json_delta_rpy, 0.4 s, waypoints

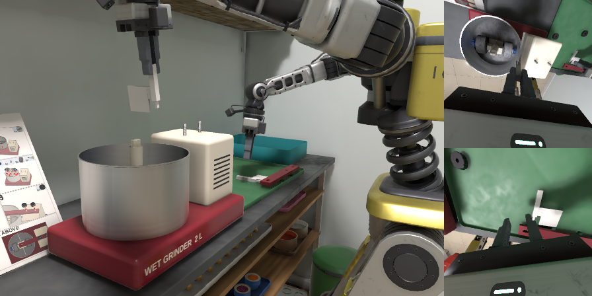R 442 -210 103, 4 17 -99, 32 -94 -14, 32. L 447 239 365, 0 -16 -99, 1 -99 16, 11. Base. Camera -46 781 348, 50 -84 -20, -86 -51 3

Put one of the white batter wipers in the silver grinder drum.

{"right": {"position": {"x": 11.1, "y": -37.3, "z": -46.4}, "rotation": {"roll": -8.9, "pitch": 2.0, "yaw": -18.4}}, "left": {"position": {"x": 12.5, "y": 62.4, "z": -54.7}, "rotation": {"roll": 8.5, "pitch": -0.3, "yaw": -0.3}, "grip": 0.00}}
